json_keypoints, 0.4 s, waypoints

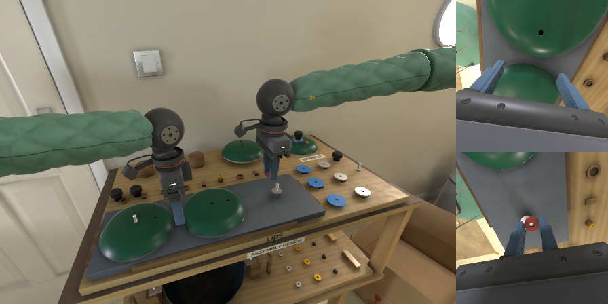R 625 -53 120, 0 0 -100, 100 -1 0, 24. L 611 210 89, 0 0 -100, 100 0 0, 90. Base. Camera 182 187 455, 85 -23 -47, -28 -96 -4
{"right": {"points": [625.0, -53.1, 240.1, 603.2, -52.5, 120.0, 647.6, -53.0, 120.1]}, "left": {"points": [610.8, 209.5, 209.2, 665.8, 209.8, 89.3, 556.1, 209.8, 89.1]}, "base": [0.0, 0.0, 0.000]}

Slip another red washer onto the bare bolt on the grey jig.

{"right": {"points": [611.3, -69.1, 228.1, 591.1, -68.8, 108.1, 630.7, -69.2, 108.0]}, "left": {"points": [611.4, 210.1, 208.9, 666.3, 210.3, 88.9, 556.6, 210.3, 88.9]}, "base": [-0.1, 0.0, 0.000]}
